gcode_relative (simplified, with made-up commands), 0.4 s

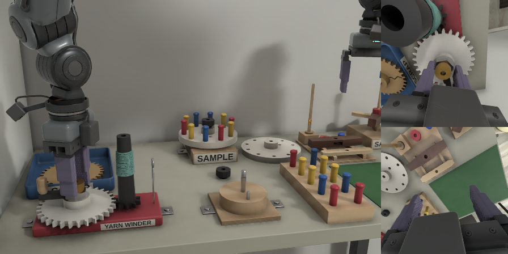R 391 28 185, 0 0 -100, 0 -100 0, 94. L 13 581 73, 0 0 -100, -100 3 0, 38. Base. Camera -595 263 388, 94 17 -31, 18 -98 0

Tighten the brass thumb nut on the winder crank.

T2 G91 G1 X0.5 Y1.0 Z0.0 A0.0 B0.0 C9.5 S37.5
